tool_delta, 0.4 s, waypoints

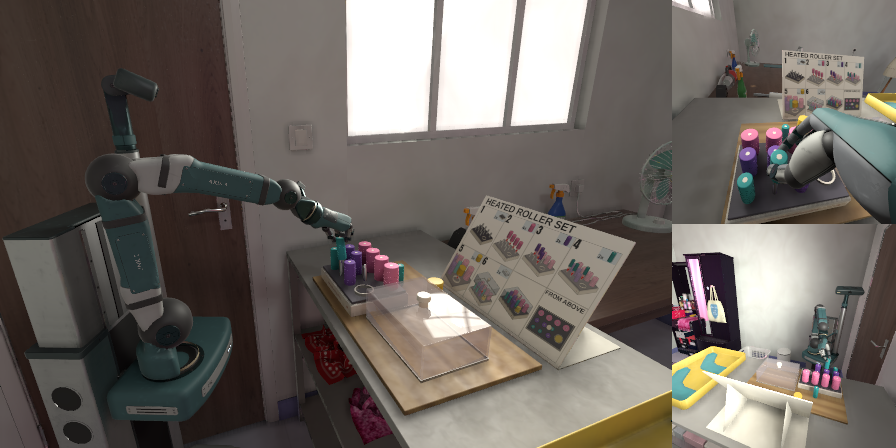R 3 379 987, 9 82 57, 99 0 -15, 10, tips 15 29 124, 15 63 125, 6 45 63. Base. Camera 550, -1 32 95, 100 2 0

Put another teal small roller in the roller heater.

R499496505501500499490t501512497i501490497m500500500
